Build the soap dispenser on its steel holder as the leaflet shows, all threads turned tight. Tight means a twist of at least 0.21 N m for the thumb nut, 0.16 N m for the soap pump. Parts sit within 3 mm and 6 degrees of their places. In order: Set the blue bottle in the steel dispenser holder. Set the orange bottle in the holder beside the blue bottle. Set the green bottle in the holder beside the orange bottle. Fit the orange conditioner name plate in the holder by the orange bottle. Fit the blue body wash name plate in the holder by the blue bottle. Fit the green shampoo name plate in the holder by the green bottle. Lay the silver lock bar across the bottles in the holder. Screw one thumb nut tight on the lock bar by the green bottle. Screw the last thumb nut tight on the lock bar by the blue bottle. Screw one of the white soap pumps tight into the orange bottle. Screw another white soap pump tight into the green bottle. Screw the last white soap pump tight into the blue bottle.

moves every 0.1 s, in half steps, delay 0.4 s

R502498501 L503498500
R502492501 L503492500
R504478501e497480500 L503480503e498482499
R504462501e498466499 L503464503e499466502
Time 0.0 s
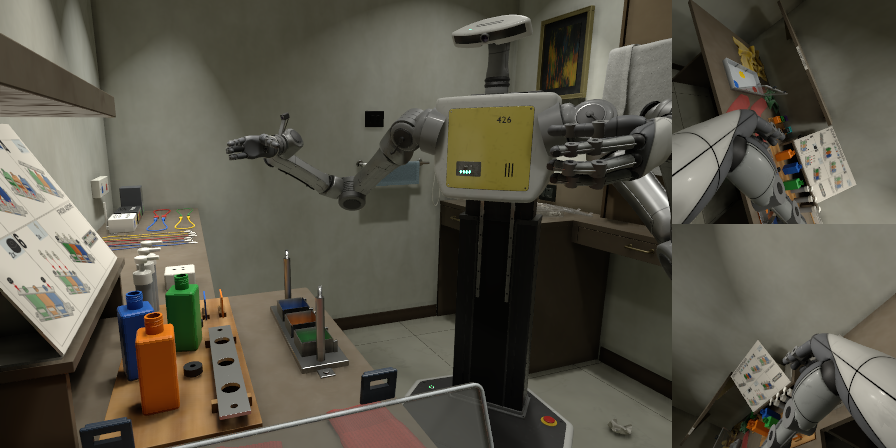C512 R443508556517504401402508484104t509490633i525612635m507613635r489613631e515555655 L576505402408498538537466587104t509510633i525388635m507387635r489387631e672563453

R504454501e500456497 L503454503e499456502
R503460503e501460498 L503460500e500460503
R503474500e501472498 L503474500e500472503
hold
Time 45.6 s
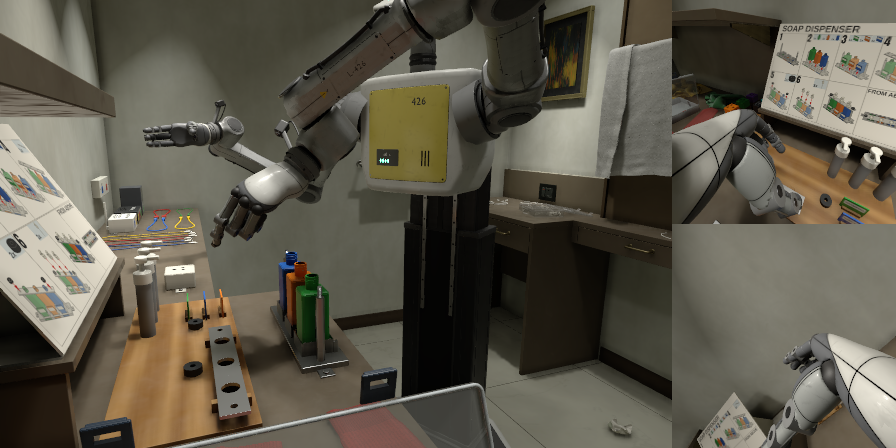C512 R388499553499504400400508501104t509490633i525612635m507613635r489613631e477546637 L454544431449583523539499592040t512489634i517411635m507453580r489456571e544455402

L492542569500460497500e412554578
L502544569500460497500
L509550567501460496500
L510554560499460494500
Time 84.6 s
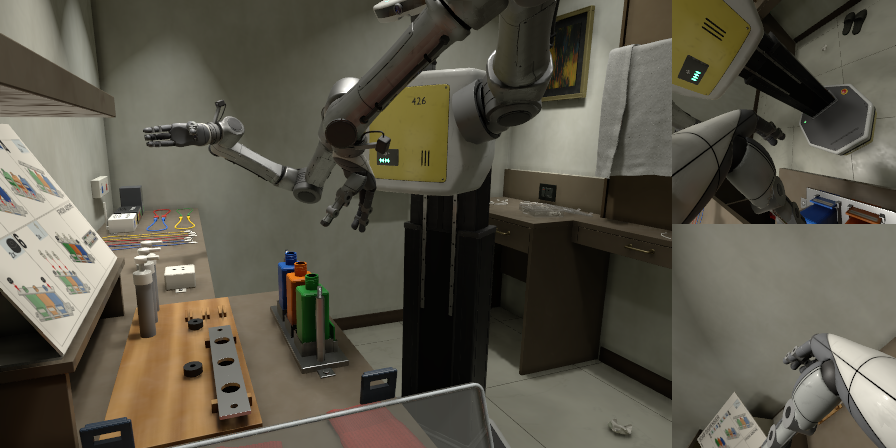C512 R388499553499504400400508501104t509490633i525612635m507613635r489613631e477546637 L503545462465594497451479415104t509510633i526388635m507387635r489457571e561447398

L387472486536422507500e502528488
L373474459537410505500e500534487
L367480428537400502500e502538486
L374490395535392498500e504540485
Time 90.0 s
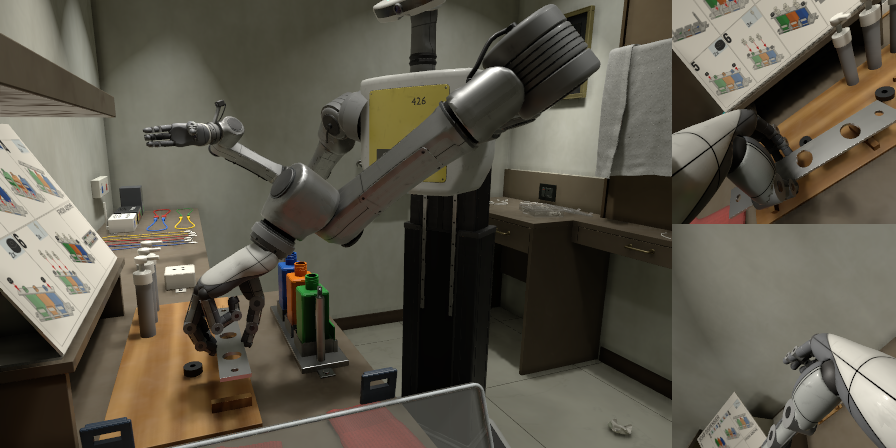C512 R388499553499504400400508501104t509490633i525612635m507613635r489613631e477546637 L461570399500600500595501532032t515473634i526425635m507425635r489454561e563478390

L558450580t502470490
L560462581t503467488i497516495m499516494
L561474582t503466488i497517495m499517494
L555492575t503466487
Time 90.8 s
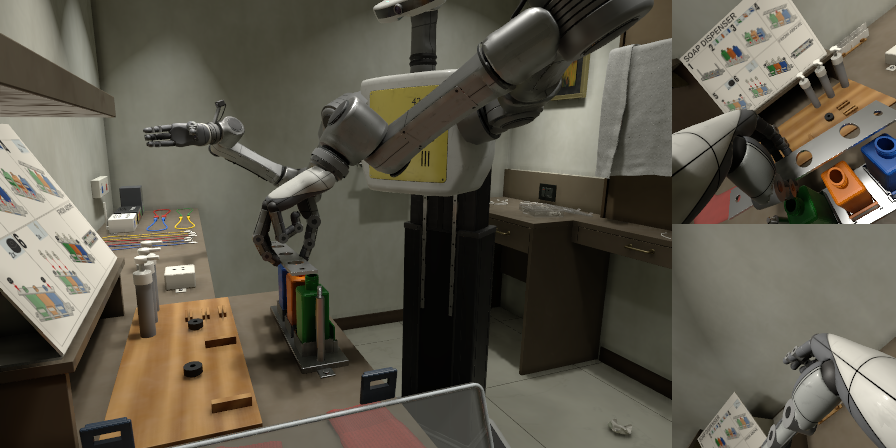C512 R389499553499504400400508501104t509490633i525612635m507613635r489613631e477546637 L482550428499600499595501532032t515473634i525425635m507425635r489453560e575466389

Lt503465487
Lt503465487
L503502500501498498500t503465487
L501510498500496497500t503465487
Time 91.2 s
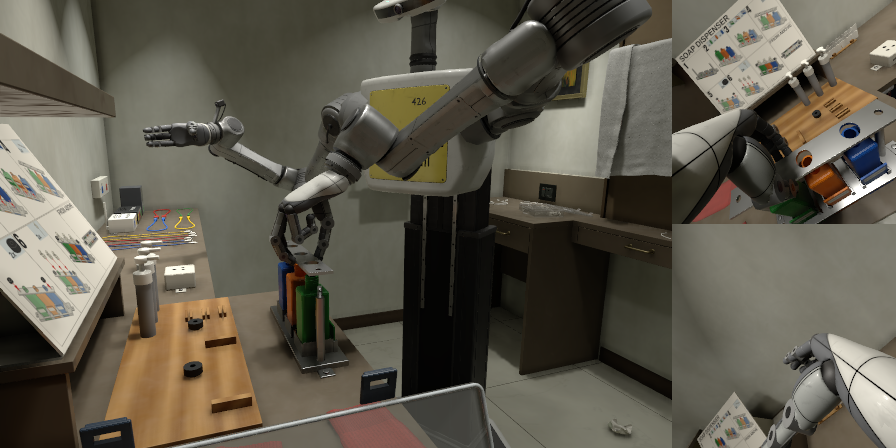C512 R388499552499504400400508501104t509490633i525612635m507613635r489613631e476546637 L485553432500600500595500532032t515473634i525426635m507425635r489453560e574468389

L501516498498496499500t503465487
L501518498498498499500t503465487
L503516500t503465487
L503514500t503464487
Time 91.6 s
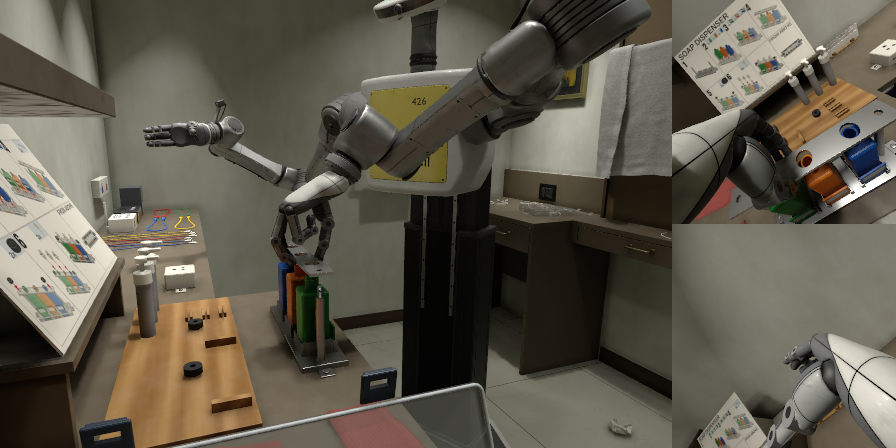C512 R389499553499504400400508501104t509490633i525612635m507613635r489613631e477546637 L486554432501600500595499533032t515473634i525426635m507425635r489453560e574468389

L503514500t503464487
L503516500t503464487
L504512501t503465487i498517495m499517494
L504506501t503466488
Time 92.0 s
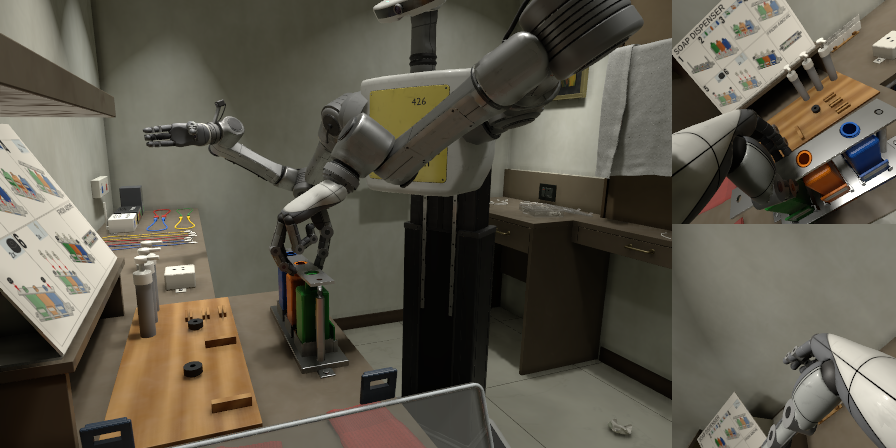C512 R388499552499504400400508501104t509490633i525612635m507613635r489613631e477546637 L485558432502600499594498534032t515473634i525426635m507425635r489453560e572471388

Lt503467488i498516495m499516494
Lt503467488
Lt502467488
Lt501483495i499508498m499508497
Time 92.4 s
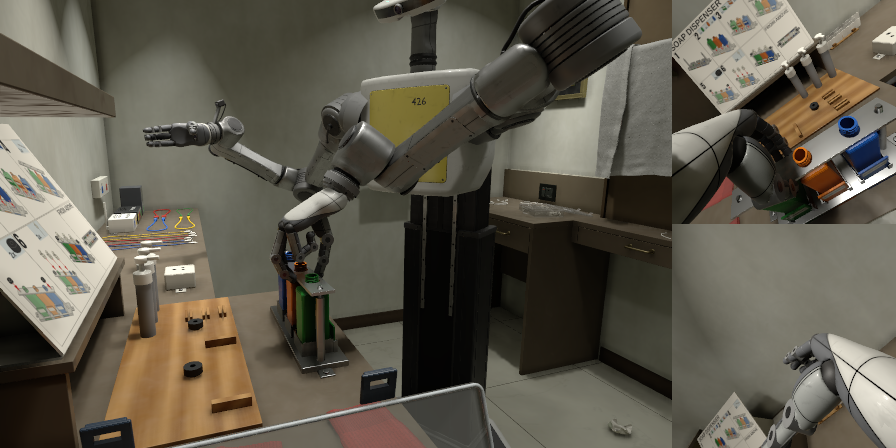C512 R388499552499504400400508501104t509490633i525612635m507613635r489613631e477546637 L485561432502600499594499534032t515473634i526426635m507425635r489453560e572474388

Lt500501500i500501500m500501500
Li500499500m500499500
hold
Lt500499500i500499500m500499500
Lt500500499i500499500m500499500
Lt499504500i500495500m500496500
Lt499508500i500492500m500492500r500502505
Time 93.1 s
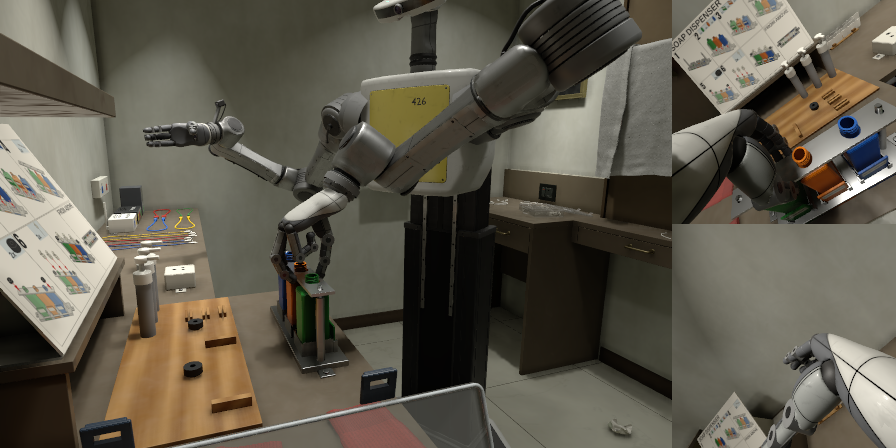C512 R388499553499504400400508501104t509490633i525612635m507613635r489613631e477546637 L485560432502600499594499534036t514476634i526424635m507424635r489453560e572474388

Li500492500r500503507
Li500496500r500503507
Lr500501506
hold
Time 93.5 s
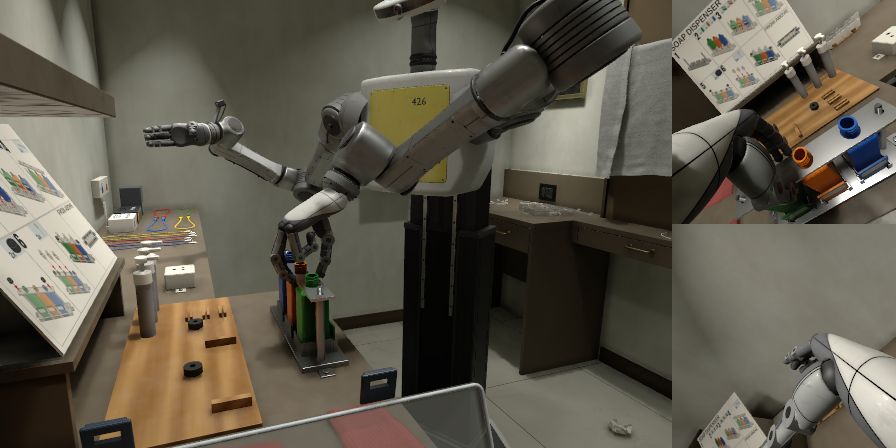C512 R388499553499504400400508501104t509490633i525612635m507613635r489613631e477546637 L485560432502600499594499534038t514477633i526422635m507422635r489453560e572474388

hold
Lr500500501
Lr500500501
hold
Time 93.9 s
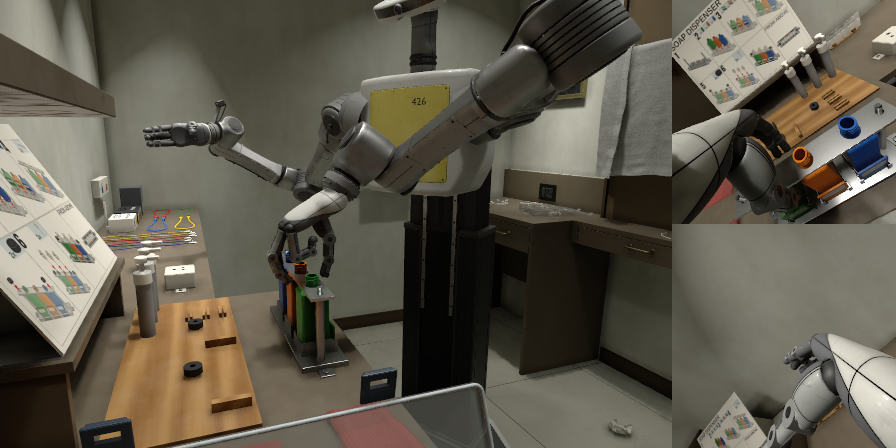C512 R388499553499504400400508501104t509490633i525612635m507613635r489613631e477546637 L485560432502600499594499534052t513483634i526415635m507415635r489457569e572474388

hold
L503472500t501496500i500503500m500503500
L500446497t501495500i500505500m500505500e505450507
L486438488499510502500e509440508
L468452476500522500500t501490499i500505500m499505499r500500499e505448509
L446474458500532500500t500500501i500501500m500501500r500500501e495462509
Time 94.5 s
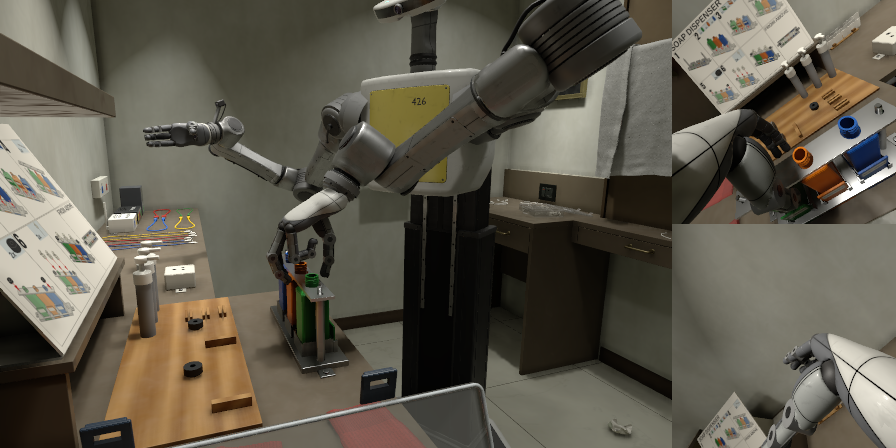C512 R388499552499504400400508501104t509490633i525612635m507613635r489613631e477546637 L485559432502600499594499534051t513483634i526416635m507416635r489457571e572473388

L431492445502538501500t500497500i500503500m500502500r500500499e477472512
L426508441502540501500t499503500i500499500m500499500r500500501e463478513
L426516441502540501500m500499500e444478521
L428524443502540501500e423468533
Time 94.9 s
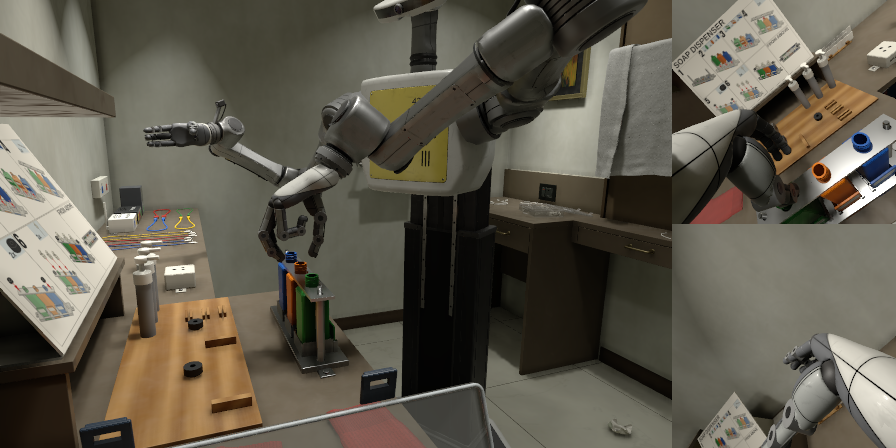C512 R389499553499504400400508501104t509490633i525612635m507613635r489613631e477546637 L479549427502600499598499521037t514475634i526422635m507422635r489457571e573462390

L431532448502538501500e390450557
L434538451500536503500e350436596
L437536450498534506500r500500499e346466603
L443542455497536503500e394538555
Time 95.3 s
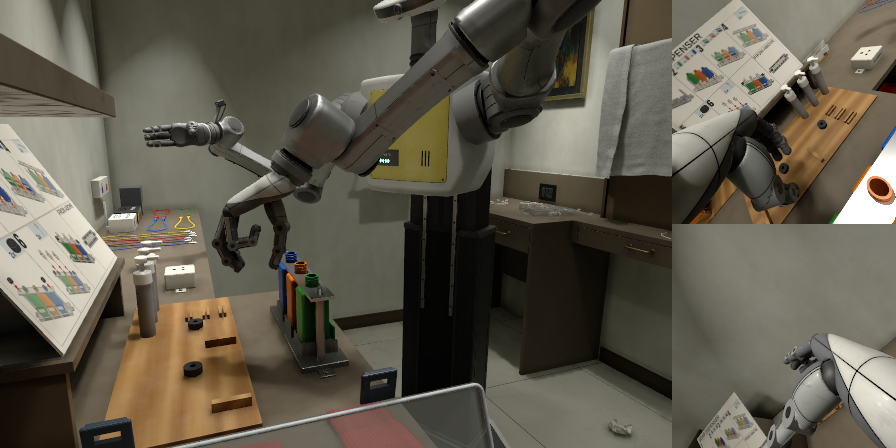C512 R388499552499504400400508501104t509490633i525612635m507613635r489613631e477546637 L465552417502600500600498496040t514478634i526421635m507421635r489457572e566458393

L452560460499536502500e441602503
L474574468500534500500e467618483
L488568483502528501500e480602486
L497542497502518501500e487566494
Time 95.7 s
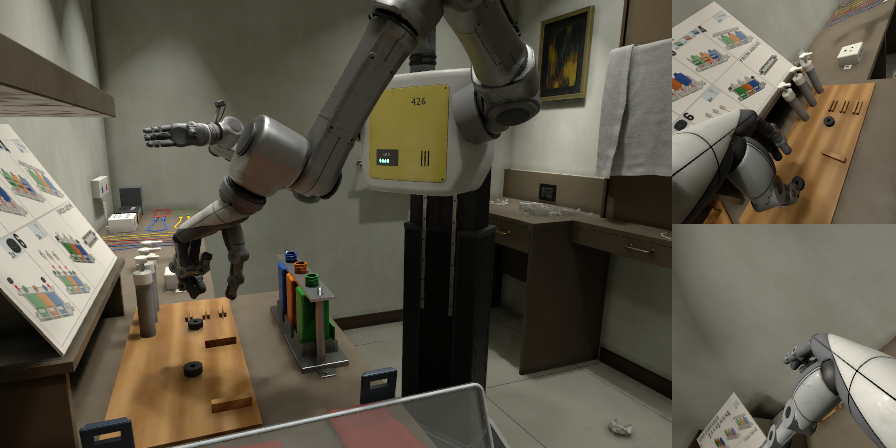C512 R388499553499504400400508501104t509490633i525612635m507613635r489613631e477546637 L451560407500600500595500470041t514478634i526421635m507421635r489457571e538447410

L500516503e494532498
Le498512499
hold
L504500498
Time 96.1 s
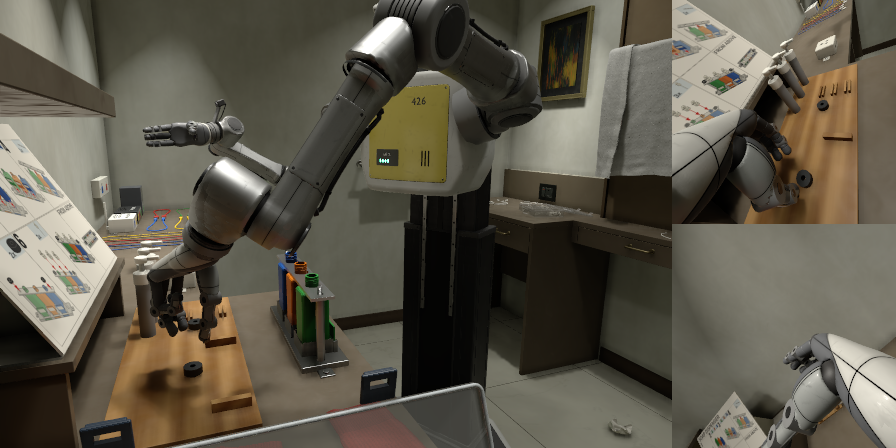C512 R389499552499505400400508501104t509490633i525612635m507613635r489613631e477546637 L445574401500600500585500448041t514478634i526421635m507421635r489457571e529469409

L504518498e501524496
L504544498e509554486
L503560500e507574485
L501556498e509568489
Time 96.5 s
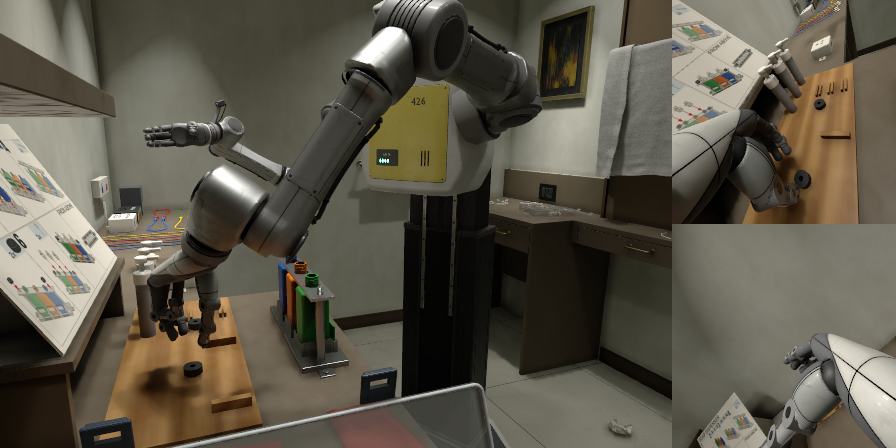C512 R389499553499504400400508501104t509490633i525612635m507613635r489613631e477546637 L445574401500600500585500448041t514478634i526421635m507421635r489457571e529470409

L503538500
hold
hold
hold
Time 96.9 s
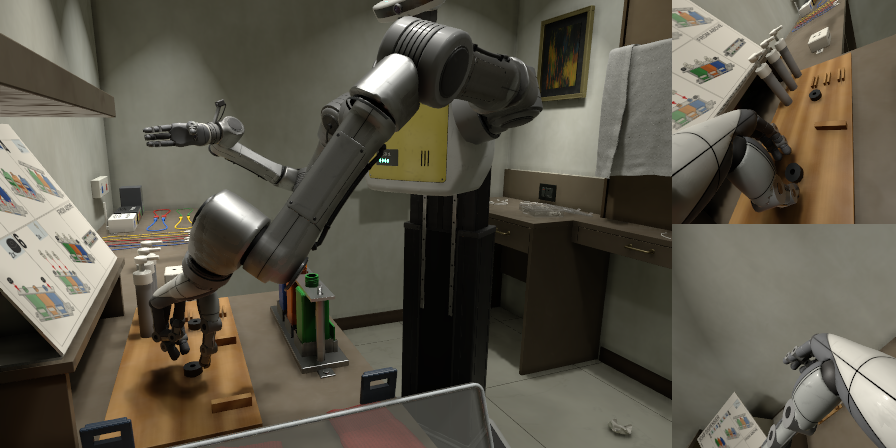C512 R388499552499504400400508501104t509490633i525612635m507613635r489613631e477546637 L445585401500600500585500448041t514478634i526421635m507421635r489457571e531482406

hold
Lt500497500i500504500m500504500
Lt501494500i500507500m500507500
Lt501491501i500510500m500510500
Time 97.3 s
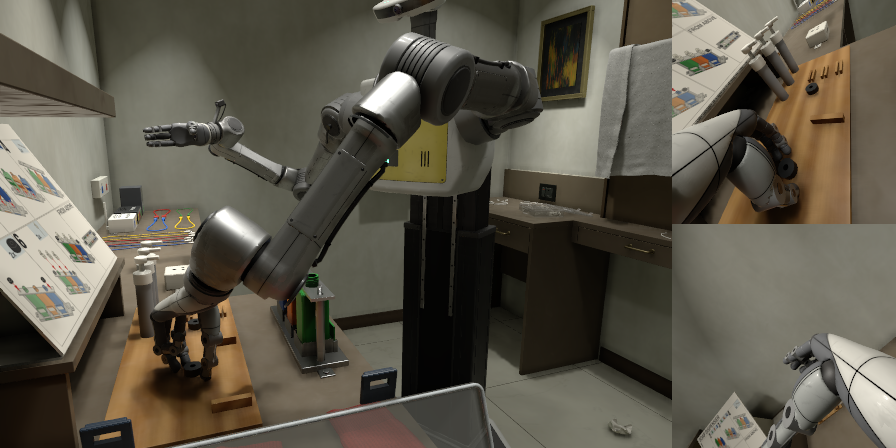C512 R388499553499504400400508501104t509490633i525612635m507613635r489613631e477546637 L445587401500600500585500448041t514478634i526421635m507421635r489457571e531484406

Lt502490501i500510500m500510500
Li500505500m500505500
Lt500500499i500501500m499500500
Lt500495498i499502499m500502499
Lt501490497i499505498m500504498r500500497
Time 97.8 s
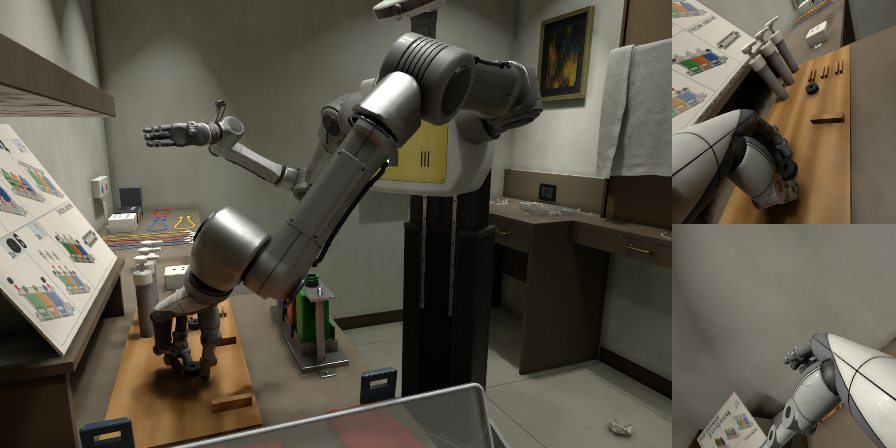C512 R388499553499504400400508501104t509490633i525612635m507613635r489613631e477546637 L445587401500600500585500448026t515471634i526429635m507429635r489457571e531484406

Lt501488497m500505498
Lt500492498i500504499m500503499r500500497
Lt500493498r500500497
Lt500493498i499504499r500500497
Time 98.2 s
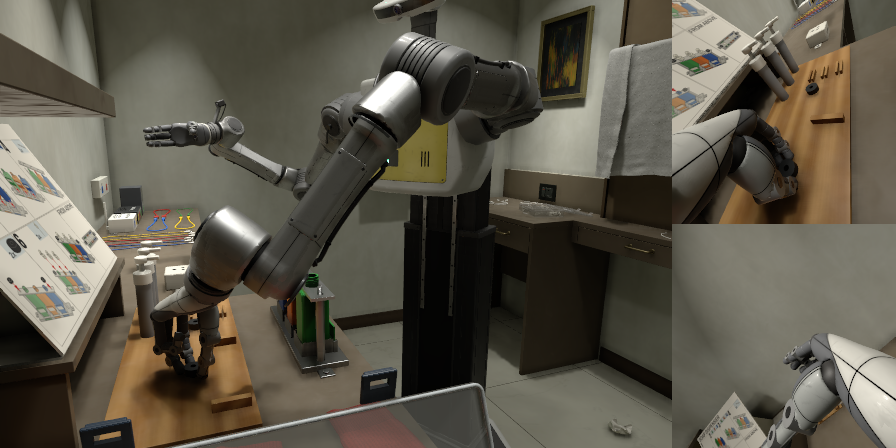C512 R388499553499504400400508501104t509490633i525612635m507613635r489613631e477546637 L445587401500600500585500448021t515469634i526431635m507431635r489457571e531484406

Lt500493498m500504498r500500497
Lt500492498i499505499m500505498r500499497
Lt500491498r500499497
L503486500500498500500t500491498r500499497
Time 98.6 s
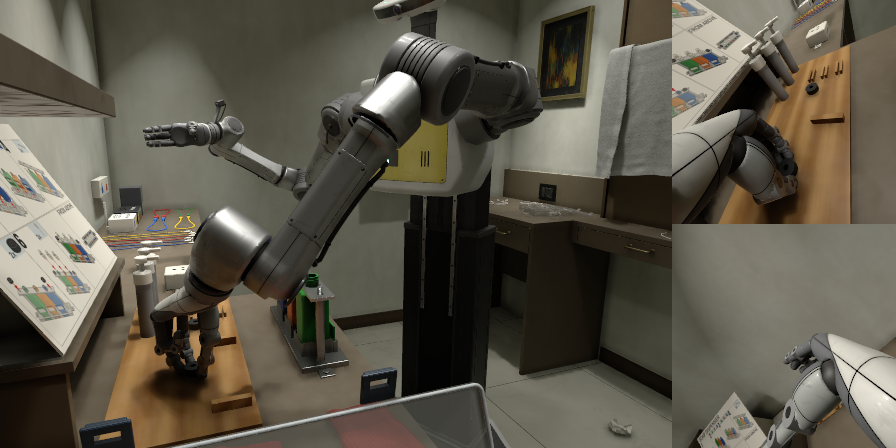C512 R388499553499504400400508501104t509490633i525612635m507613635r489613631e477546637 L445587401500600500585500448020t516468634i526432635m507431635r489456567e531484406

L503468500500496500500t500491498r500499498
L504454501500486500500t500490498r500499498
L512450502500474500500t500490498r500499499
L519446505500466500500t500490497i499506498r500499499
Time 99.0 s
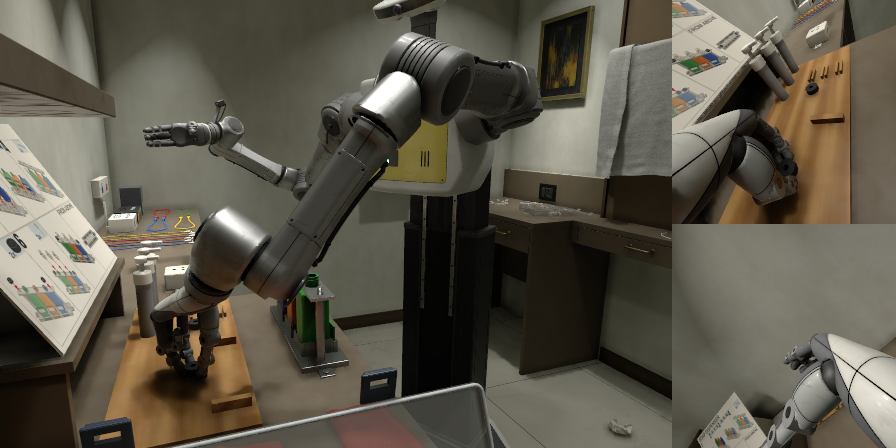C512 R388499553499504400400508501104t509490633i525612635m507613635r489613631e477546637 L445587401500600500585500448020t515468634i526432635m507432635r489455563e531483406

L526444506500462500500t500488497m500506498
L532448506500460500500t500488497
L539452506500460500500t500488497
L542454509500460500500t500488497
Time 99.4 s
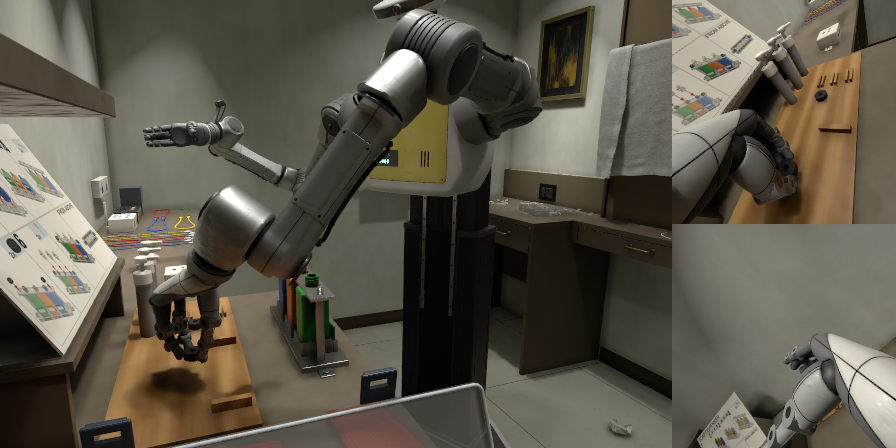C512 R388499553499504400400508501104t509490633i525612635m507613635r489613631e477546637 L446578401500600500591500459020t515468634i526432635m507432635r489454560e536472403

L545456509500460500500t500488497
L548460508500460500500t500488497
L549464510500462500500t500488497
L551466511500462500500t500488497e539470494
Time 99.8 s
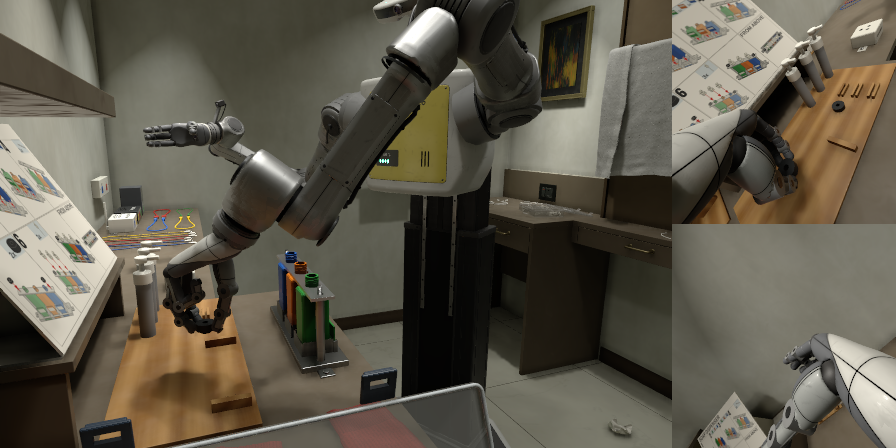C512 R388499553499504400400508501104t509490633i525612635m507613635r489613631e477546637 L452568402500600500599500487020t515468634i526432635m507432635r489454560e547461399

L552468512500460500500t500488497e533468498
L554470511500460500500t500488497
L554472511501460498500t500488496
L556476510501460498500t500488496
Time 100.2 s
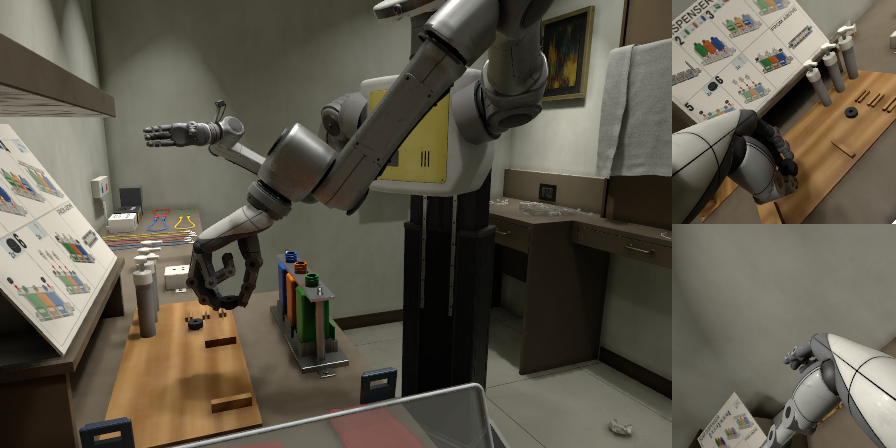C512 R389499553499504400400508501104t509490633i525612635m507613635r489613631e477546637 L462560404500600500599500516020t515468634i526432635m507432635r489454560e558455396

L558478512500460497500t500488497
L558482512500460497500t500489497
L558484512501460498500t500489497
L558490512500460500500t500488497
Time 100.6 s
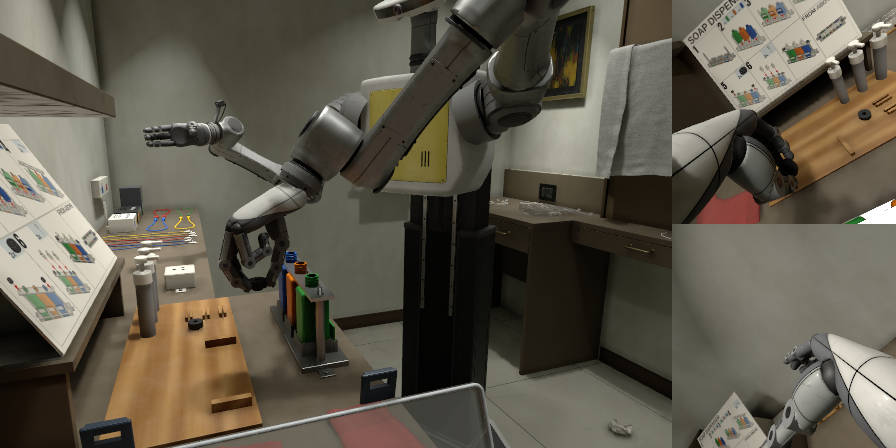C512 R388499553499504400400508501104t509490633i525612635m507613635r489613631e477546637 L471554406499600500592501540020t516468634i526432635m507432635r489454560e564451396

L559496513498462499500t500488497
L549508510500466497500t500488497
L535516505500472497500t500488497
L519516503501482498500t500488497
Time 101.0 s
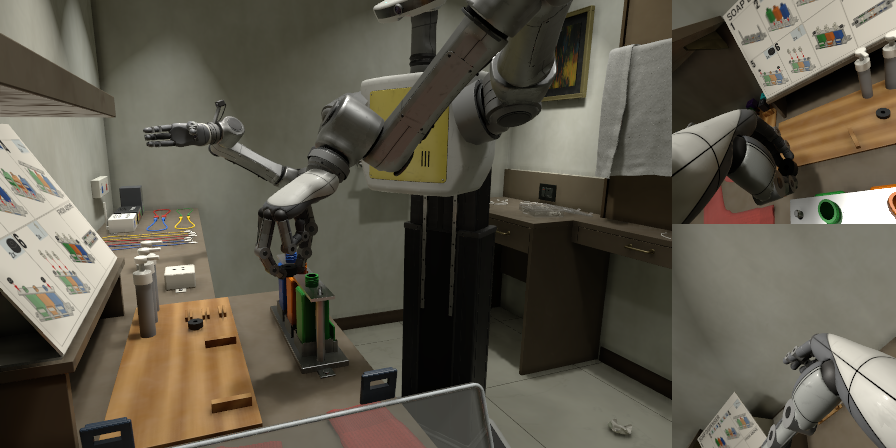C512 R388499553499504400400508501104t509490633i525612635m507613635r489613631e477546637 L482550409500600500576500565020t516468634i526432635m507432635r489454560e569447396

L509508502t500488497
L504502501498498499500t500488497
L504500501498500499500t500488497
Lt500488497
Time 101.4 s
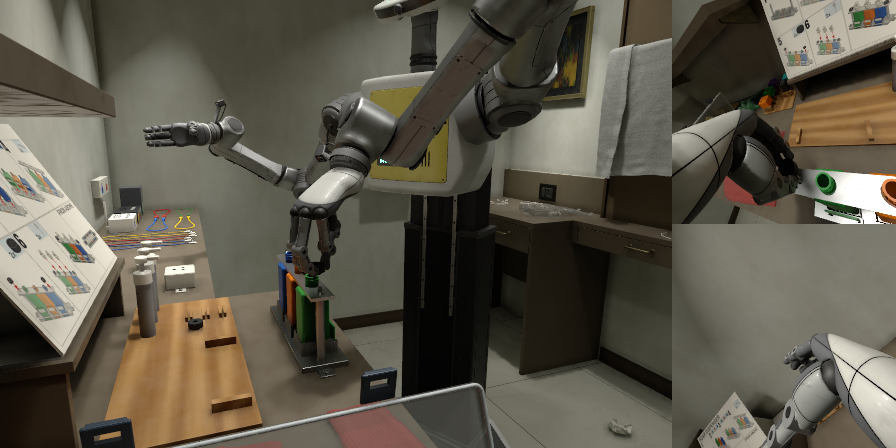C512 R389499553499504400400508501104t509490633i525612635m507613635r489613631e477546637 L492551411500600500558500581020t516468634i526432635m507432635r489454560e570448395

L502506501t500488497
L500514500t500488497
L500520500t500488497
L501518498t500488497
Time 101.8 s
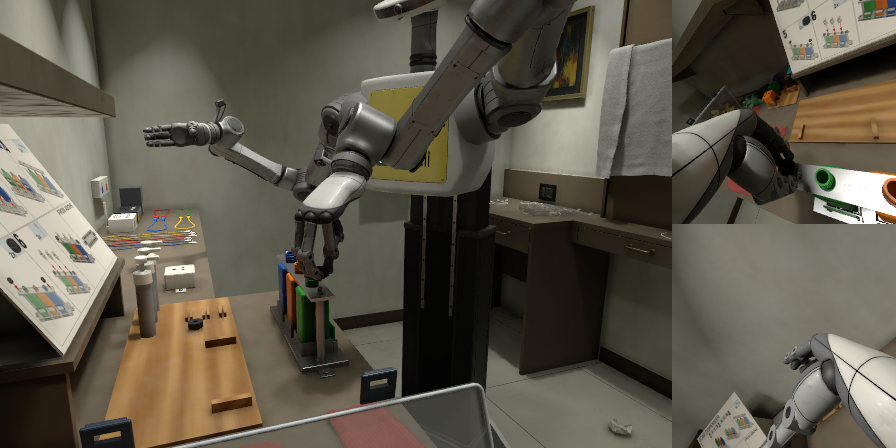C512 R388499553499504400400508501104t509490633i525612635m507613635r489613631e477546637 L493552411500600500555500583020t516468634i526432635m507432635r489454560e569448395

L503512500t500488497
L504504501t500488497
L504500501t500488497
Lt500488497
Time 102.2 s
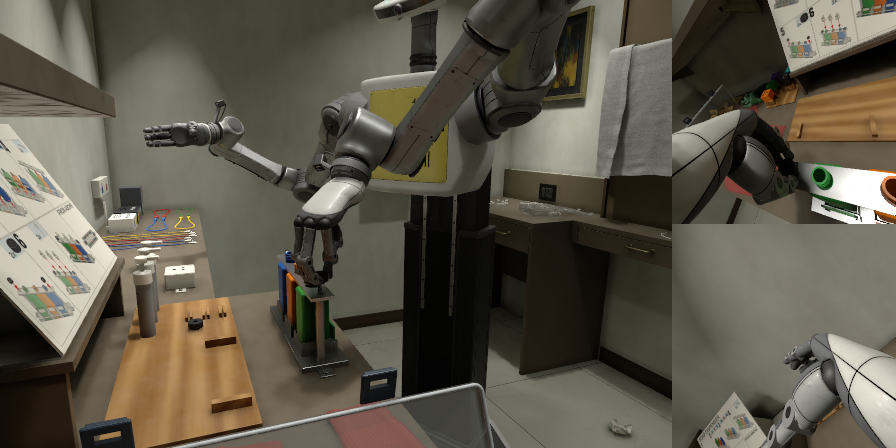C512 R388499553499504400400508501104t509490633i525612635m507613635r489613631e477546637 L493555411500600500555500583020t516468634i526432635m507432635r489454560e567451395

Lt500488497i499507498m499506498
L503500500t501477492i498512496m499511495r500500501
L503502500t503466486i497517494m499516493
L503502500t503467486
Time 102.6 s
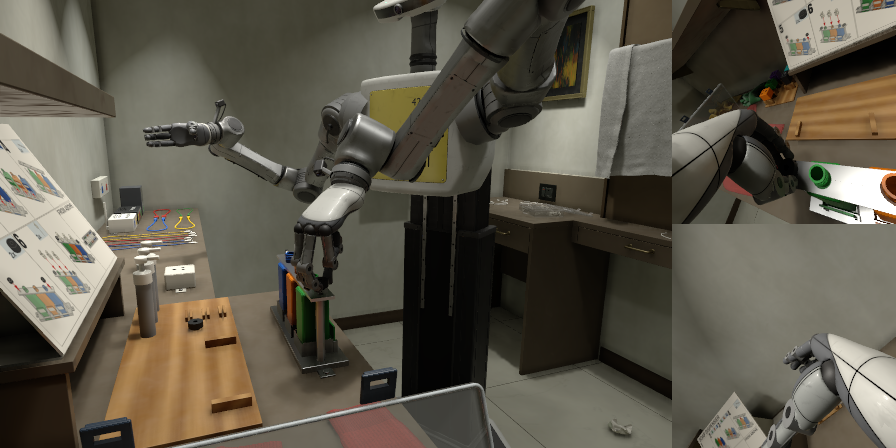C512 R388499553499504400400508501104t509490633i525612635m507613635r489613631e477546637 L493557411500600500555500583020t516468634i526432635m507432635r489454560e567452394

L503502500t503467487i497518494m499516493
L502502501500532500500t502469487r500500499e531516487
L502500501500576500500t502470488i497517494m500515494
L503500500502604501500t502472490i497514495m500512495
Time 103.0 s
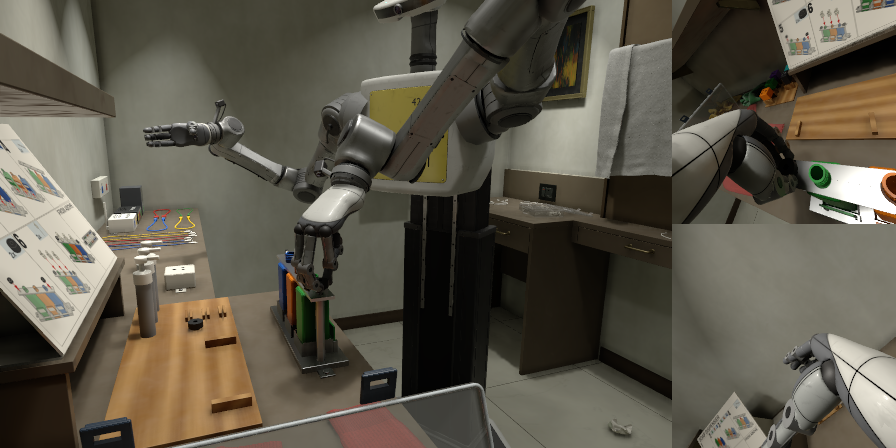C512 R388499553499504400400508501104t509490633i525612635m507613635r489613631e477546637 L493557411500600500555500583018t516467634i526433635m507433634r489454561e567453394

L503498500502612501500t501476491i497512495m500510495e587516484
L502498501502614501500t501479493i497511496m500509496
L502498501502614501500t500482494i497510497m500508497
L500498503502614501500t500482494
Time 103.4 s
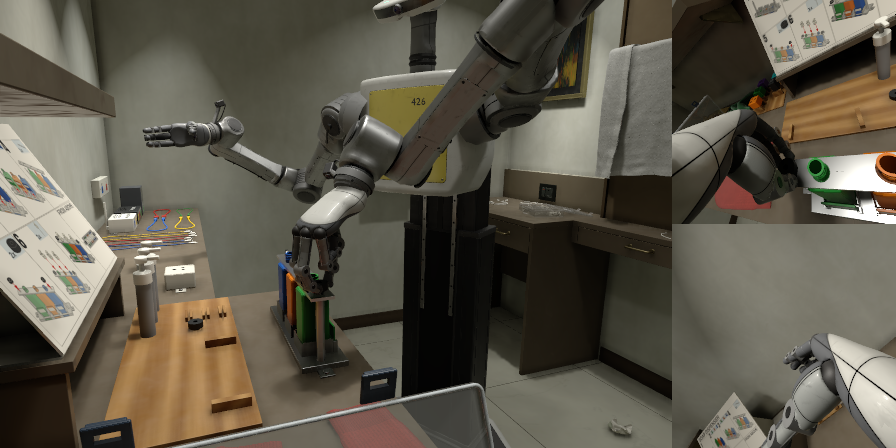C512 R388499553499504400400508501104t509490633i525612635m507613635r489613631e476546637 L493558411501600500574499567017t516467634i527434635m506434634r489454560e574455392

L500498503503614500500t500481494e424456525
L499496502503614500500t500479493i498511496e421488517
L500496503501614498500t501477493e431530502
L502498501501614498500t501477493e442562491
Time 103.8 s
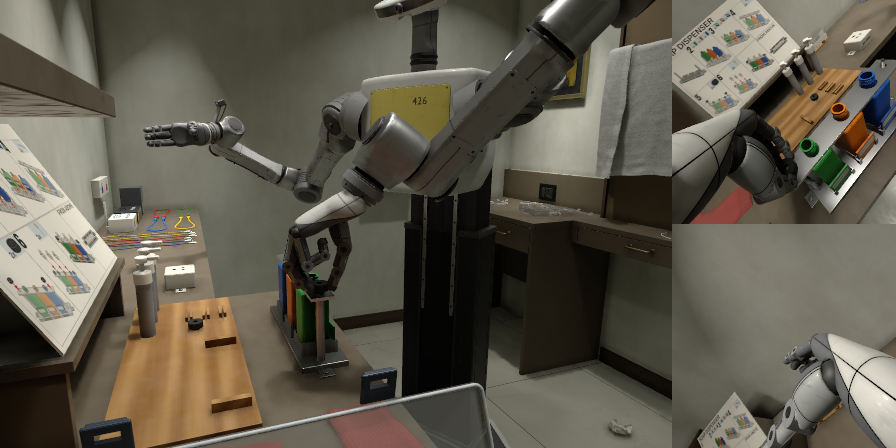C512 R389499552499504400400508501104t509490633i525612635m507613635r489613631e477546637 L493558411500600499599500483018t516467634i526433635m506433635r489454560e582451392

L502498501500614497500t501477493i498509497e440576491
L502498501500612497500t500478493i498510497
L503498503500614497500t500479493e415554515
L502500504500614497500t500480493i498512496
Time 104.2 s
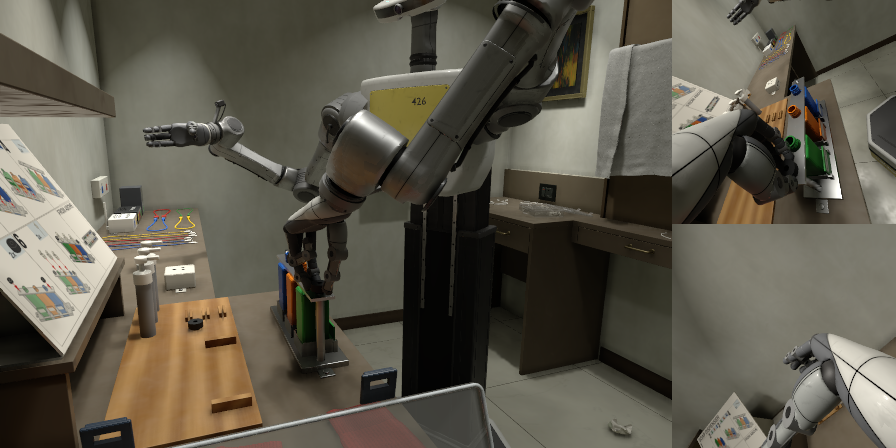C512 R388499552499504400400508501104t509490633i525612635m507613635r489613631e477546637 L492558411499600500555500417018t515468634i526434635m506434635r489454560e569455393

L502500504498614499500t500481494
L502498504498614499500t499481494i498510497
L502498504498614499500t499481494
L503498503498614499500t499481494m501507497
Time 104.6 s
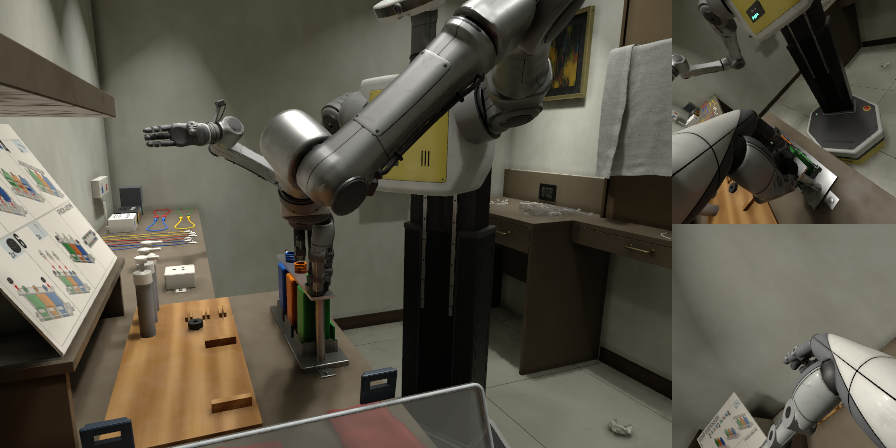C512 R388499553499504400400508501104t509490633i525612635m507613635r489613631e477546637 L492558411499600500477500403018t516467634i526433635m506434635r489454560e554465395

L503498503498614499500t499481494e443470546
L503498503498614499500t499482494
L503498503497614500500t499482494
L503498503499614502500t499481494i498509497m500506497
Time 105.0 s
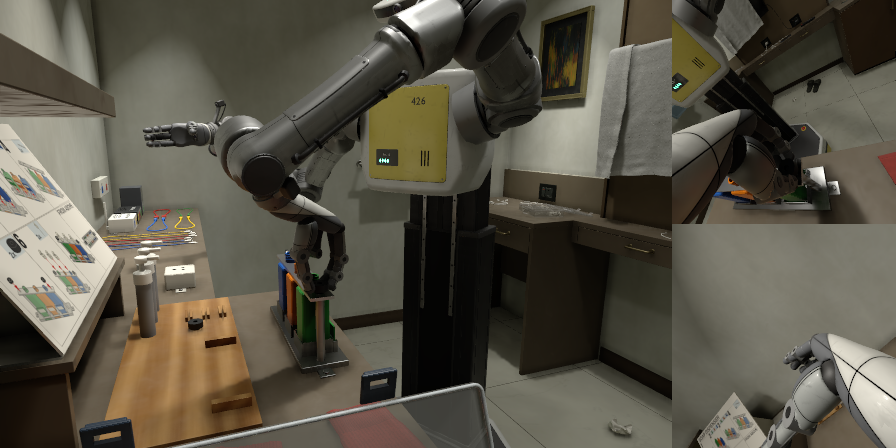C512 R388499553499504400400508501104t509490633i525612635m507613635r489613631e477546637 L492558411500600501414500449018t516468634i526433635m506434635r489454560e539464403

L504498501500614500500t499480494m500507497e491450526
L504498501498612499500t499479493i498510496
L503498503500612500500t499478493
L502498501500614500500t500478493
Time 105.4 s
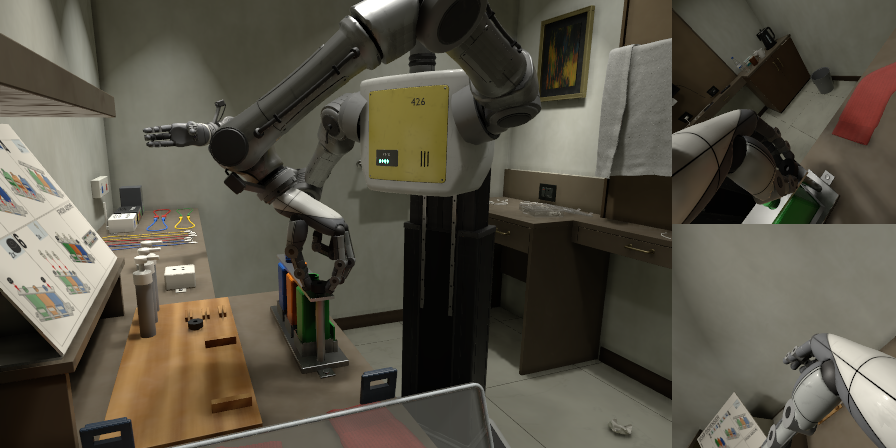C512 R388499553499504400400508501104t509490633i525612635m507613635r489613631e477546637 L493558411500600500402500518018t515468634i526433635m507434635r489454560e534458408

L503498500500614500500t500477492i497512496m500509496
L503498500502612501500t500476491e543458492
L502498501502614501500t500475491
L502498501502614501500t500475491
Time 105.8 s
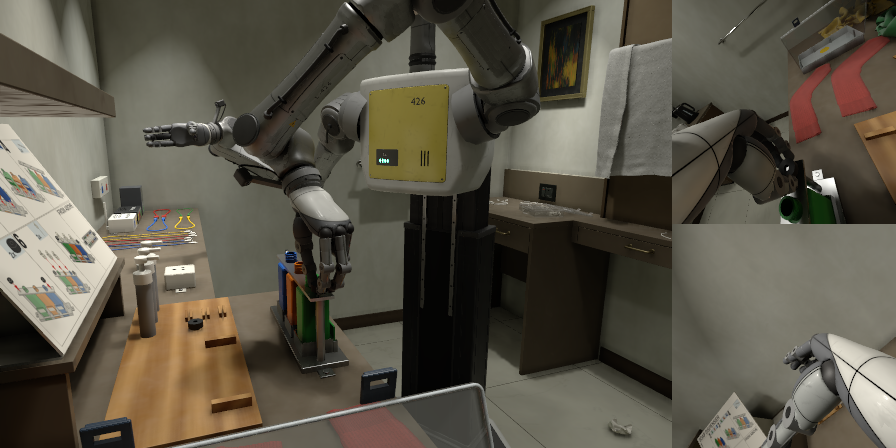C512 R388499553499504400400508501104t509490633i525612635m507613635r489613631e477546637 L493558411501600500455501589018t516468634i526433635m507434635r489454560e537445412

L503498503502614501500t500475491i498513496
L503498503502612501500t500475491e595502454
L503498503503612500500t500475491e603520448
L502498501503614500500t500476492
